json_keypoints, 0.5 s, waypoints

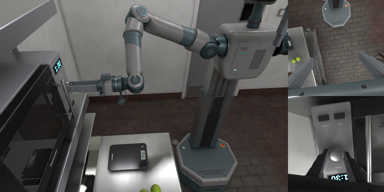R 411 -915 1404, 1 -100 0, 96 1 27, 47. L 437 -77 1571, 0 0 -100, 0 100 0, 128. Camera 1040 -655 1829, -79 4 -62, 6 100 -1
{"right": {"points": [410.1, -795.0, 1403.9, 378.4, -915.2, 1394.8, 443.2, -914.8, 1412.8]}, "left": {"points": [437.3, -77.5, 1690.7, 436.8, -3.2, 1571.0, 437.0, -151.2, 1570.5]}}

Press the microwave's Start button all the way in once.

{"right": {"points": [392.5, -776.6, 1317.6, 383.4, -896.6, 1314.7, 402.7, -896.5, 1320.1]}, "left": {"points": [436.8, -75.0, 1691.1, 436.3, -0.8, 1571.2, 436.6, -148.8, 1571.0]}}
